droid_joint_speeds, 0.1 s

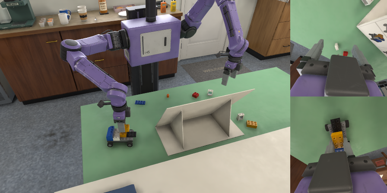R joints 114 60 53 98 -55 -87 -11, 515 -341 98, 0 0 -100, 93 -37 0, 31. L joints 158 14 -5 115 -4 -49 39, 450 319 162, 0 0 -100, 39 -92 0, 94. Torso joints 654. Base. Camera 1169 -444 787, -75 26 -62, 35 94 -3

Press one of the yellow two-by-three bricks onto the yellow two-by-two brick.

[0.00, 0.00, -0.01, 0.02, -0.01, 0.02, 0.00, 0.80, 0.00, 0.00, 0.00, 0.00, 0.00, 0.00, 0.00, 0.00, 0.000, 0.000, 0.000, 0.00]
